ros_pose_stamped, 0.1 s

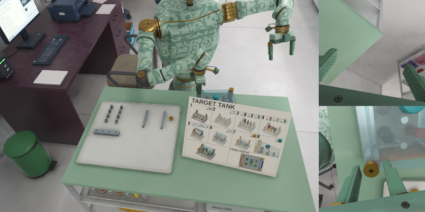R 400 -70 114, 0 0 -100, 98 -21 0, 36. L 428 378 232, 38 0 -92, 0 100 0, 110. Base. Camera 1312 -477 1056, -67 13 -73, 28 96 -8
right_pose: {position: {x: 0.4005, y: -0.0701, z: 0.1144}, orientation: {x: -0.778, y: -0.629, z: -0.001, w: 0.002}}
right_gripper: {position: 0.0365}
left_pose: {position: {x: 0.4277, y: 0.3781, z: 0.2316}, orientation: {x: -0.001, y: 0.981, z: -0.002, w: 0.196}}
left_gripper: {position: 0.1100}
base: {forward: 0.0000, left: 0.0000, turn_left: 0.000}

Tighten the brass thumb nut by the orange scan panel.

right_pose: {position: {x: 0.3999, y: -0.0700, z: 0.1148}, orientation: {x: -0.760, y: -0.649, z: -0.001, w: 0.003}}
left_pose: {position: {x: 0.4276, y: 0.3780, z: 0.2316}, orientation: {x: -0.001, y: 0.981, z: -0.002, w: 0.196}}
base: {forward: -0.0001, left: 0.0000, turn_left: 0.000}
